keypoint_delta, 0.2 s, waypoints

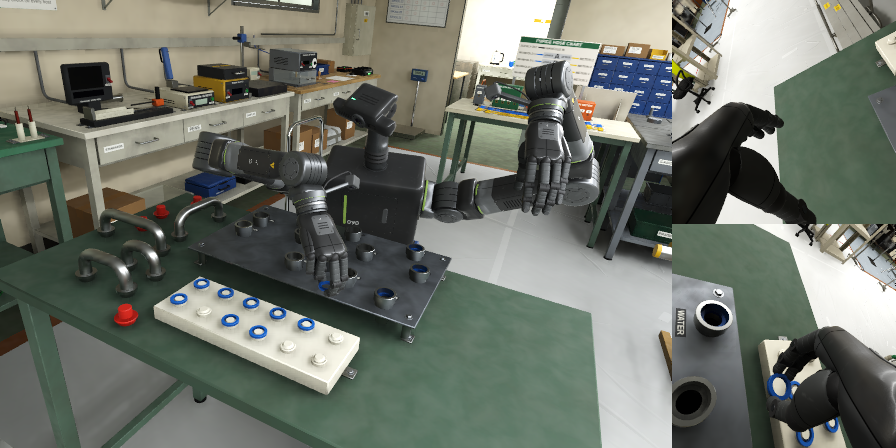R 21 464 715, 0 100 -1, 47 -1 -89, 25, tips 15 27 124, 24 66 125, 6 67 125, -10 41 57, -22 42 51. L 379 276 775, 0 100 0, 19 0 98, 96, tips 15 12 123, 21 -106 124, 4 -106 125, -13 -107 122, -28 -104 102. Base. Camera 1411, 4 43 90, 100 -8 0

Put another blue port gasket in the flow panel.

R524498546508499488498500516t501514497i499494499m500493498r500501499l500500500 L500500500500500500500500500 B500500500
